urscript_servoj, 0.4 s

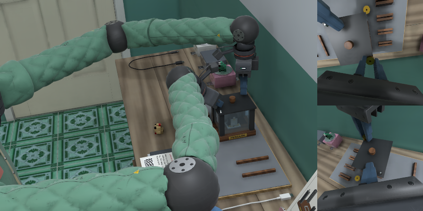R joints 100 16 -98 103 -124 59 67, 801 217 917, 60 39 -70, 54 -84 0, 0. L joints 89 41 -77 84 -93 101 -158, 900 277 919, 0 0 -100, 33 94 0, 22. Torso joints 492. Camera 518 -1003 1732, 6 84 -54, 99 -14 -9
servoj([1.7401, 0.2829, -1.7033, 1.8010, -2.1620, 1.0369, 1.1736]) # right
rq_move(255) # right
servoj([1.5484, 0.7235, -1.3515, 1.4607, -1.6182, 1.7687, -2.7516]) # left
rq_move(203) # left
set_torso([0.492])

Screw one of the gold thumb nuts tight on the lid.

servoj([1.7392, 0.2820, -1.7047, 1.7994, -2.1604, 1.0375, 1.1725]) # right
rq_move(254) # right
servoj([1.5476, 0.7263, -1.3523, 1.4644, -1.6179, 1.7659, -2.9333]) # left
rq_move(214) # left
